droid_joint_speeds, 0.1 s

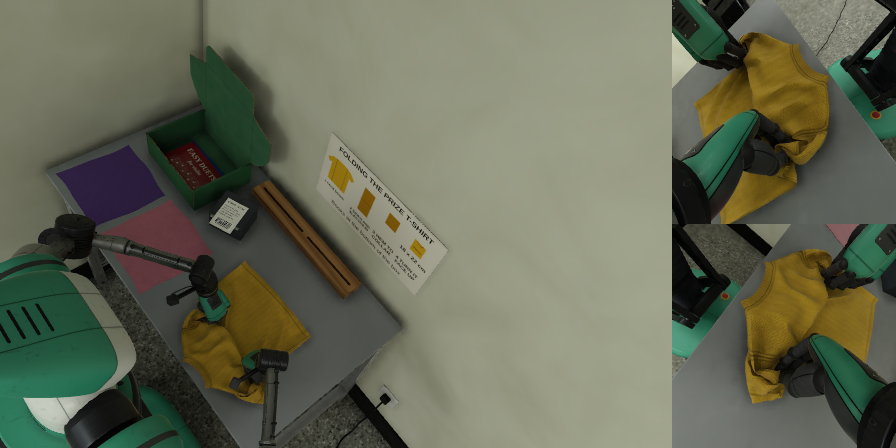R joints 38 41 -57 102 59 -78 -37, 392 -136 21, -3 -39 -92, 7 92 -39, 0, tips 14 50 120, 22 57 126, 4 53 124, -13 53 122, -28 55 109. L joints 42 41 -63 104 61 -76 -32, 387 120 26, -4 37 -93, -9 92 38, 0, tips 10 -45 122, 21 -57 126, 3 -59 126, -13 -53 122, -27 -55 109. Torso joints 323. Base. Camera 45 -425 1534, 48 31 -82, 74 -64 19

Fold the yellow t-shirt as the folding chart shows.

[0.00, 0.00, 0.00, 0.00, 0.00, 0.00, 0.00, 0.93, 0.004, -0.028, 0.002, 0.000, 0.000, 0.000, 0.000, 0.000, 0.000, 0.000, 0.000, 0.000, 0.010, 0.002, 0.000, 0.00, 0.00, 0.00, 0.00, 0.00, 0.00, 0.00, 0.94, 0.008, 0.023, 0.004, 0.000, 0.000, 0.000, 0.000, 0.000, 0.000, 0.000, 0.000, 0.000, 0.001, -0.024, -0.001, 0.000, 0.000, 0.000, 0.00]
